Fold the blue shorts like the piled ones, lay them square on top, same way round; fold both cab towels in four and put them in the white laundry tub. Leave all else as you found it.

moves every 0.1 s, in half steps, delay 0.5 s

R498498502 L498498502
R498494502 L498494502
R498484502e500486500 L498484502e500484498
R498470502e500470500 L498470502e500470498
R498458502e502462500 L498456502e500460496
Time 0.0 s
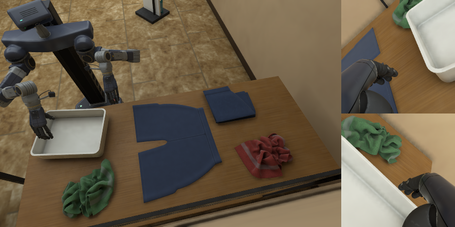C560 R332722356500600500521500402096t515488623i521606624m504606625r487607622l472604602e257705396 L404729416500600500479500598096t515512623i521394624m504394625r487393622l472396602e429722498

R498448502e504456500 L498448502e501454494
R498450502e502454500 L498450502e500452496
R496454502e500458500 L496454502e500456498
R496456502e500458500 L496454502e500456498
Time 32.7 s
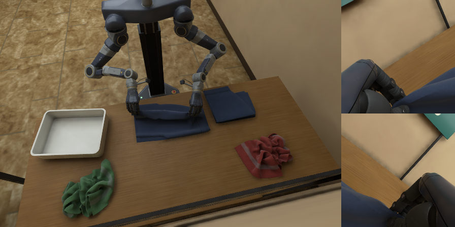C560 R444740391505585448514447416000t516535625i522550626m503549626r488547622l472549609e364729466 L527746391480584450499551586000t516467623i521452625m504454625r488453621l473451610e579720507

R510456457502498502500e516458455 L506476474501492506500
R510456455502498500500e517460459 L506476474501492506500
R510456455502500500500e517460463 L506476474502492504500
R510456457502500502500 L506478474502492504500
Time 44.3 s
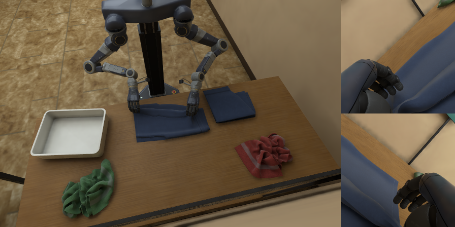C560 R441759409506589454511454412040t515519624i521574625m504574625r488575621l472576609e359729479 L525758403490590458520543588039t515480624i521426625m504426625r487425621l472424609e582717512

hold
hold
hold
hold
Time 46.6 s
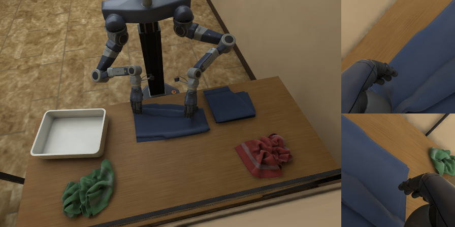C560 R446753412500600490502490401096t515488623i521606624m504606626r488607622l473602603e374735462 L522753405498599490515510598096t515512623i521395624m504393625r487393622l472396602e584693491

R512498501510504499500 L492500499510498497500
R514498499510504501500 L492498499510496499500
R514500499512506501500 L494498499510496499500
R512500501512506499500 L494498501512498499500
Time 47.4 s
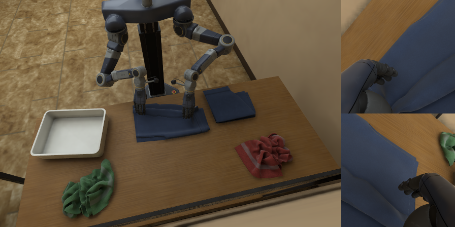C560 R452753412500600506495506400096t515488623i521606624m504606626r488607622l473603603e384734452 L520753405501600506510494599096t515512623i521394624m504393625r487393622l472396602e580686481

R500500502
hold
hold
hold
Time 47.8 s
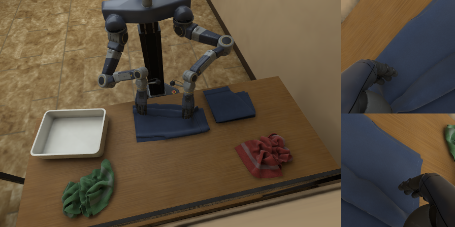C560 R454753412501599514492514401096t515488623i521606624m504606626r488607622l473603603e388733449 L519753405501599514508486599096t515512623i521394624m504393625r487393622l472396602e578685478

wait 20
L500502502
R500510500 L498510502
R500522500e493502509 L496520504
R500526500 L496524506
R498524498 L496524506
R498524498 L496526506e496508496
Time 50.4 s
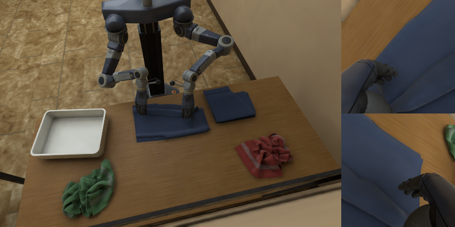C560 R455753412501599514492514401096t515488623i521606624m504606626r488607622l472603603e388733449 L519753405501599514508486599096t515512623i521394624m504393625r487393622l472396602e578685477

R500522500 L495524508e498508498
R501514512 L499512514
R500504520 L500502522
R502498526 L500498526
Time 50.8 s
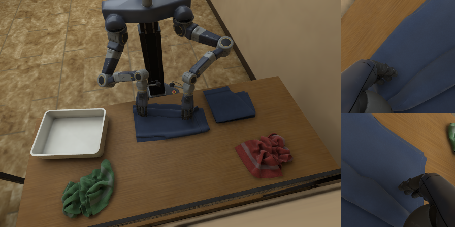C560 R455757412501599514492514401096t515488623i521606624m504606626r488607622l472603603e387734451 L518757406501599514508486599096t515512623i521394624m504393625r487393622l472396602e578687477

R502498526 L500500526
R500500524 L502500524
R500500524 L502500524
R502498526 L502498524
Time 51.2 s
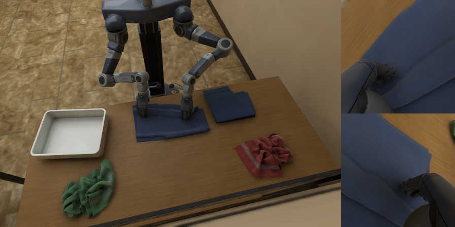C560 R455762412501599514492514401096t515488623i521606624m504607625r488607622l472603603e387736454 L517761408501599514508486599096t515512623i521394624m504393625r487393622l472396602e577689477

R502498526 L500498526
R502500526 L500498526e509492513
R500500524 L502500524
R500500524e498500504 L502500524
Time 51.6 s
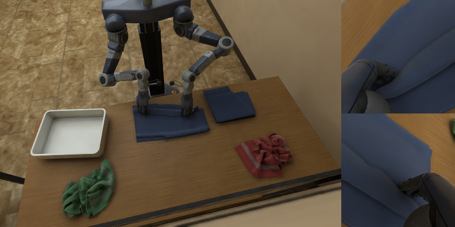C560 R455762418501599513492513401096t515488623i521606624m504607625r488607622l472603603e387738456 L518762413501599514508486599096t515512623i521394624m504393625r487393622l472396602e580690481

R500500524e498500502 L500500524
L499498516
R499500506
hold
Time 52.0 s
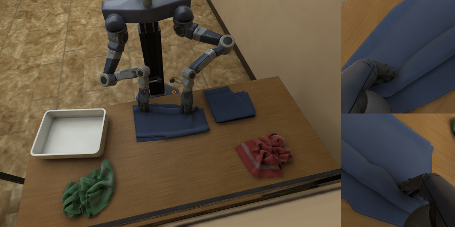C560 R456762423501599513492513401096t515488623i521606624m504607625r488607622l472603603e387739457 L518761418501599514508486599096t515512623i521394624m504393625r487393622l472396602e581689484

L500500500
hold
hold
hold
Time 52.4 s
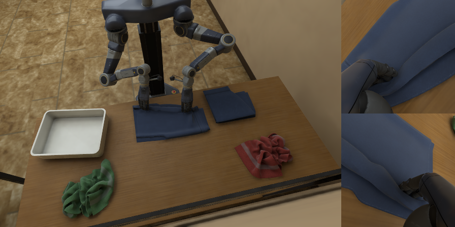C560 R456762427501599513492513401096t515488623i521606624m504607625r488607622l472603603e387740458 L518762423501599514508486599096t515512623i521394624m504393625r487393622l472396602e583689487

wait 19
R499498510 L499498512
R500498520 L500498522
R500498524 L500498526
R500496522 L498496526
R500498522 L498498524
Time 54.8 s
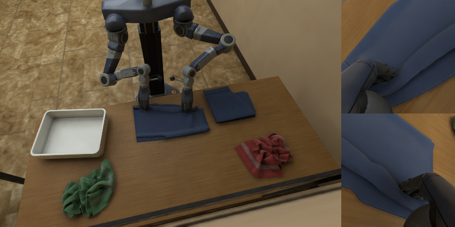C560 R456762427501599514492514401096t515488623i521606624m504607625r488607622l472603603e387740458 L518762422501599514508486599096t515512623i521394624m504393625r487393622l472396602e583689487

R500500524 L500498524
R500498522 L500496522
R498496518 L500496520
R500494518 L500496520
